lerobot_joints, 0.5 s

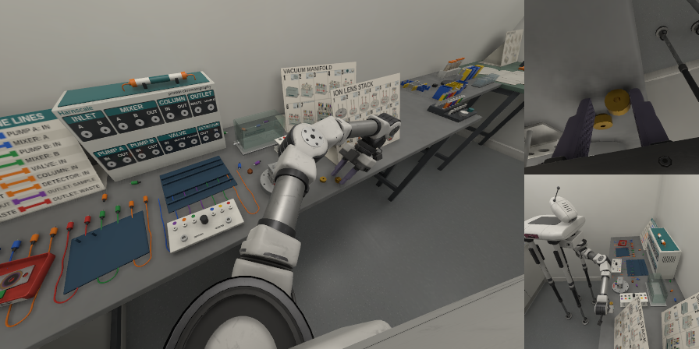R joints 28 103 112 56 68 112 2, 615 -425 20, -9 52 -85, -99 -15 1, 38. Torso joints 612. Base. Camera 248 -21 505, 67 -18 -71, -26 -96 0
{"j1.pos": 28.0, "j2.pos": 102.7, "j3.pos": 111.5, "j4.pos": 55.8, "j5.pos": 67.5, "j6.pos": 111.6, "j7.pos": 2.1, "grip.pos": 34, "t1.pos": 611.9, "forward.pos": 0.0, "left.pos": 0.0, "turn_left.pos": 0.0}

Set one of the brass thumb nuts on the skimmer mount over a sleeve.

{"j1.pos": 40.1, "j2.pos": 104.5, "j3.pos": 134.5, "j4.pos": 42.2, "j5.pos": 53.5, "j6.pos": 115.1, "j7.pos": 11.8, "grip.pos": 34, "t1.pos": 612.5, "forward.pos": -0.1, "left.pos": 0.0, "turn_left.pos": 0.0}
